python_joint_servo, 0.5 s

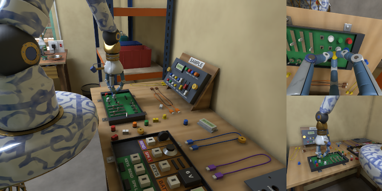R joints -56 38 -7 112 10 30 -25, 338 329 65, 0 1 -100, 40 92 1, 10, tips 0 -12 146, 12 6 146, -12 6 146. Torso joints 573. Base. Camera 200 -479 426, 30 85 -43, 95 -32 1
arm.servo_j([-0.972, 0.661, -0.131, 1.960, 0.174, 0.518, -0.438])
arm.gripper.move(0.010)
arm.move_thumb(0.000, -0.012, 0.146)
arm.move_index(0.012, 0.006, 0.146)
arm.move_middle(-0.012, 0.006, 0.146)
torso.move(0.573)
base.move(0.000, 0.000, 0.000)

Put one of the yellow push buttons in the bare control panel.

arm.servo_j([-0.945, 0.674, -0.114, 1.988, 0.149, 0.482, -0.502])
arm.gripper.move(0.000)
arm.move_thumb(0.000, -0.003, 0.141)
arm.move_index(-0.001, 0.000, 0.139)
arm.move_middle(0.000, 0.000, 0.139)
